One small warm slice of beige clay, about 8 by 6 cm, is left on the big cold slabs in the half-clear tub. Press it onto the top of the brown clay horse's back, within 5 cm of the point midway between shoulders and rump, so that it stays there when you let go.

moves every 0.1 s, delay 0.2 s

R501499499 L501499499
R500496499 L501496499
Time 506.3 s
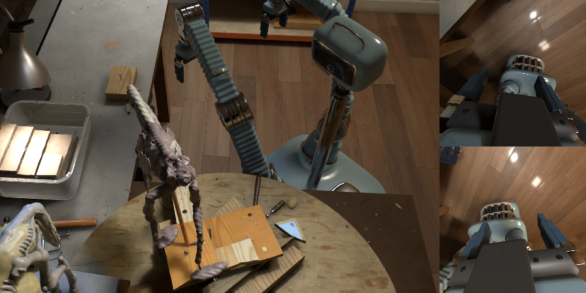C552 R556776609500600500574500567094e617752570 L481769541500600500574500567094e515752481

R500489499e499491500 L501489499e500491501
R500481500e499482500 L500481500e500482501
R501474500e499476501 L500474500e500477502
R501470500e497477501 L500470500e502476505
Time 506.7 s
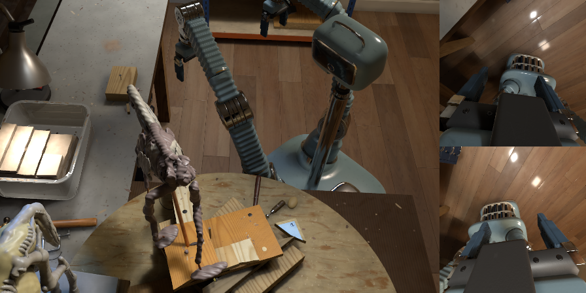C552 R556773609500600500574500567094e617749570 L481766541500600500574500567094e515749482

R501471499e497477501 L501471499e502476504
R501473499e499476500 L501473499e500476501
R501476499e500476500 L501476499e497477499
R500481499e502477500 L500481499e497477496
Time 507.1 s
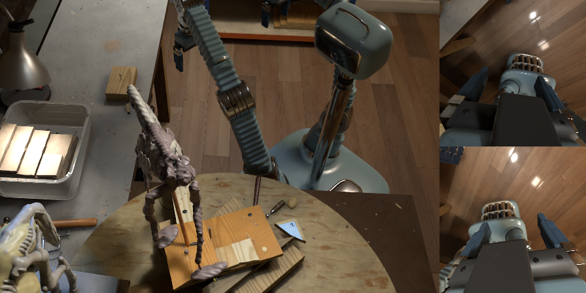C552 R557761609500600500574500567094e616739570 L481754541500600500574500567094e516739483

R500488499e503484500 L500488499e499484496
hold
L501498500
hold
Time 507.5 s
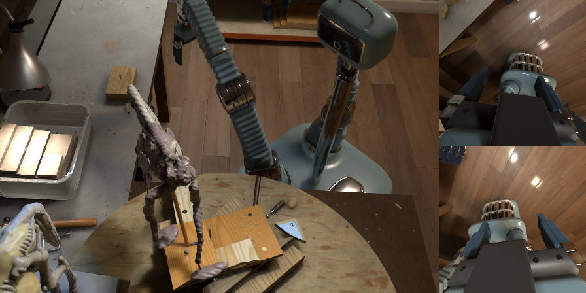C552 R556757609500600500574500567094e618733570 L481750541500600500574500567094e515732481

hold
L487496491502497502500
L471493483504494504500
L458491475505492506500
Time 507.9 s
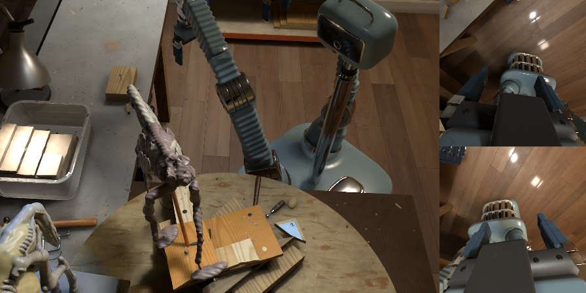C552 R556757609500600500574500567094e617733570 L479750540499600501574500568094e515732481

L452490472506491507500
L450490470506490508500
L449490469506490509500
L449491467506489510500
